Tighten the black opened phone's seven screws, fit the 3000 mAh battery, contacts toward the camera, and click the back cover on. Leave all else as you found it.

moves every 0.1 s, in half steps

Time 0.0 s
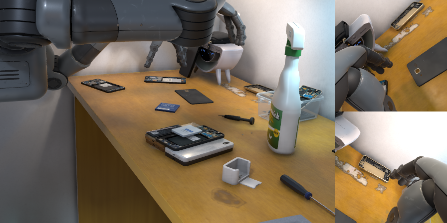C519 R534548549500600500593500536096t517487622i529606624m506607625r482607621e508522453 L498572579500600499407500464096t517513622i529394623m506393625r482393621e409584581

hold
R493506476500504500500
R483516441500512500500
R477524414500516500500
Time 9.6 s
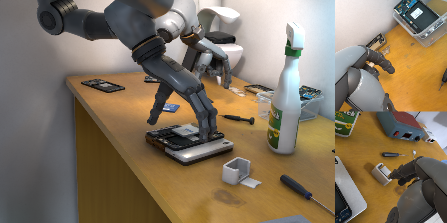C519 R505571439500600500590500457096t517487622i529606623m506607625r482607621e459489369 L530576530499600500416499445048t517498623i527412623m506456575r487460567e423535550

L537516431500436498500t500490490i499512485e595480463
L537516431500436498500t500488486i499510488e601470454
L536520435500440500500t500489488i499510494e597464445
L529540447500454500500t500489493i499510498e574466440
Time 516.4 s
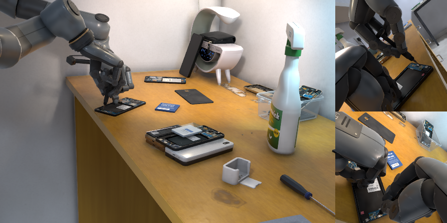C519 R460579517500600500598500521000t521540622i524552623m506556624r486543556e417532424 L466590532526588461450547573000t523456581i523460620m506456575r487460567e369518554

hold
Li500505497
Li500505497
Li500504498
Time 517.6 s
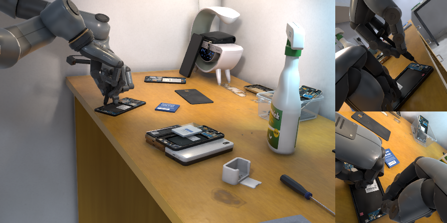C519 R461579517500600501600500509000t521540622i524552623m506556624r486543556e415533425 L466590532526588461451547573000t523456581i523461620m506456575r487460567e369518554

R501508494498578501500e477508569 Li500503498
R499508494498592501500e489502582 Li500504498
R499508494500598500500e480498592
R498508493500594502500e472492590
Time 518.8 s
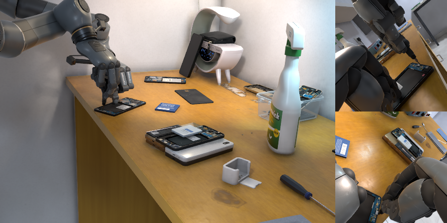C519 R460579515500600500574500433000t520541622i524552623m506557624r486543556e409533449 L466590532526588461451547573000t523456581i523461620m506456575r487460567e369518554

hold
R502496500
R502486500500498502500
R501486502500482500500t500518493m500484492 Li500503498
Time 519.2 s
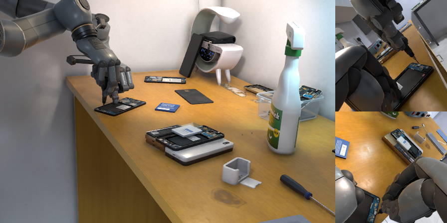C519 R460577515500600500575500434000t520540622i524552623m506556624r486543556e409533449 L466590532526588460451547573000t523456581i523461620m506456575r487460567e369518554

R503494503500462500500t499513495i500495498m500486493
R503498505500436500500
R502500507500418500500m500487493e532502417 L498512500
R501500506500408500500t500515494i500494498m500486493
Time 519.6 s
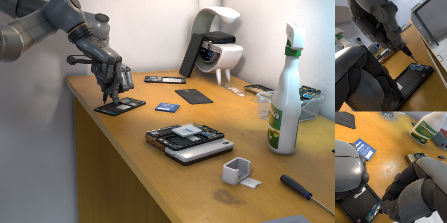C519 R460576516500600500598500478000t521540622i524552623m506556625r486543556e413534437 L466590532526588461450547573000t523456581i523461619m506456575r487460567e369518554

R498502508500406500500t500518493i499492497m500485492
R498502508500406500500t500520491i499491496m500484491e548476413
R496504507500406500500t500522490i499491496m500484491e554466418 L498514501i500503499
R496504507502406500500e556458427
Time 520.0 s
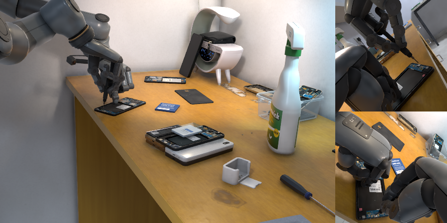C519 R459577517501600499589500546000t521540622i524551623m506556624r486543556e423529419 L466590532526588461450547573000t523456581i523462619m506456575r487460567e369518554

R497506505502414500500e557456442
R501502504502446500500
R501502502
Rt500518492i499492497m500485492
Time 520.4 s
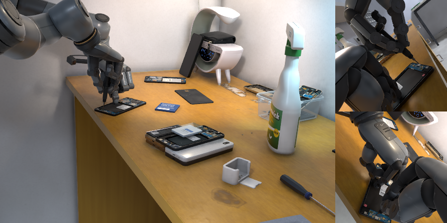C519 R459577518501600500569499572000t521540622i524551623m506556624r486543556e431523411 L466590532526588461450547573000t523456581i523461620m506456575r487460567e369518554

R502502500500500502500t499514495i500495498m500487493 L496512499i500503498
Li500503498
R504500501
L498514500i500502499
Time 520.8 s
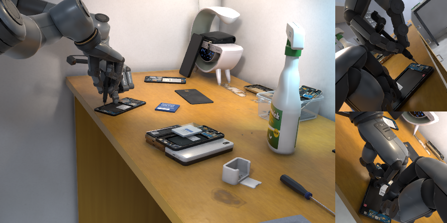C519 R459577518500600500569500572000t521539623i524551623m506556625r486543556e431523411 L466590532526588461451547573000t523456581i523462619m506456575r487460567e369518554

L498514501
hold
R500506502
R496508501
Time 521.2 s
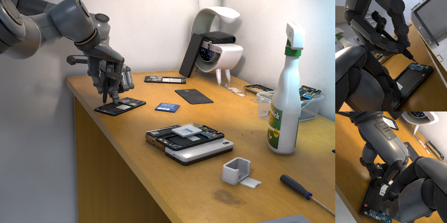C519 R458578518500600500569500572000t521539623i524551623m506556625r486543556e431523411 L466590532526588461451547573000t523456581i523461620m506456575r487460567e369518554

R496506501
R500504502
R503504503
R506506501
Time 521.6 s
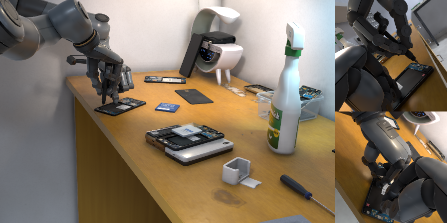C519 R458578518500600500569500572000t521539623i524552623m506556625r486543556e430523411 L466590532526588461451547573000t523456581i523461620m506456575r487460567e369518554

R506508501
R504508501
Rt499516493i500494497
Rt499518492i499493497m500486492
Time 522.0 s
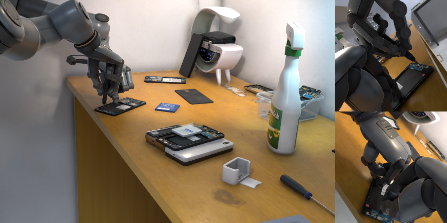C519 R458579518500600500569500572000t521540622i524552623m506556625r486543556e430523411 L466590532526588461451547573000t523456581i523461620m506456575r487460567e369518554

Rt500521490i499491496m500484491
R502506499t500522490
hold
hold
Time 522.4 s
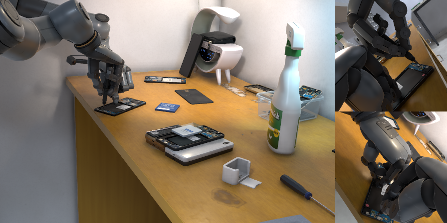C519 R459579518500600500569500572000t521540622i524552623m506556624r486543556e430523411 L466590532526588461451547573000t523456581i523461620m506456575r487460567e369518554

hold
hold
hold
hold
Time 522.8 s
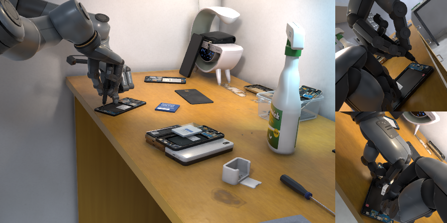C519 R459579518500600500569500572000t521540622i524552623m506556624r486543556e430523411 L466590532526588461451547573000t523456581i523461620m506456575r487460567e369518554

hold
hold
hold
hold
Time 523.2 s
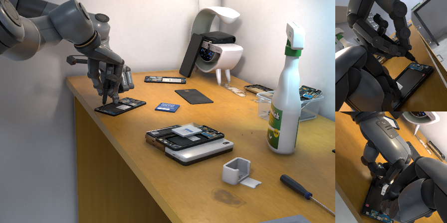C519 R459579518500600500569500572000t521540622i524552623m506556624r486543556e430523411 L466590532526588461451547573000t523456581i523461620m506456575r487460567e369518554

hold
hold
hold
Li500503498
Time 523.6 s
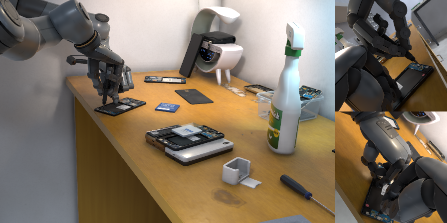C519 R459579518500600500569500572000t521540622i524552623m506556624r486543556e430523411 L466590532526588461451547573000t523456581i523461620m506456575r487460567e369518554

hold
hold
R502508499500522500500
R505510497500550500500 Li500504498
